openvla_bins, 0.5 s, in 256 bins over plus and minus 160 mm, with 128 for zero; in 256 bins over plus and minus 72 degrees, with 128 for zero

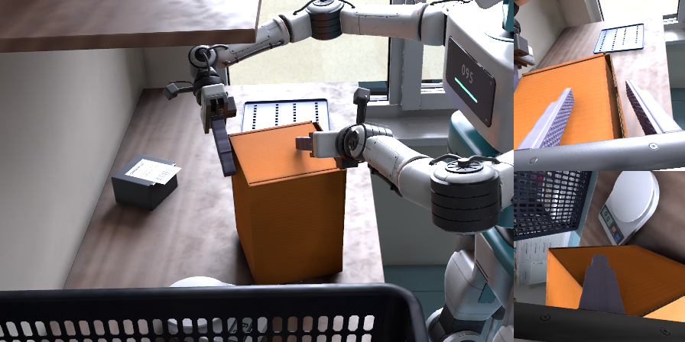R -57 -3 1543, 24 90 -37, -9 40 91, 0. L 129 -58 1525, -25 -5 97, 97 -6 25, 77. Base. Camera 1045, -6 -84 -54

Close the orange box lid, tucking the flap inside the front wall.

128 128 128 128 128 128 0 124 132 129 126 125 133 153 128 128 128
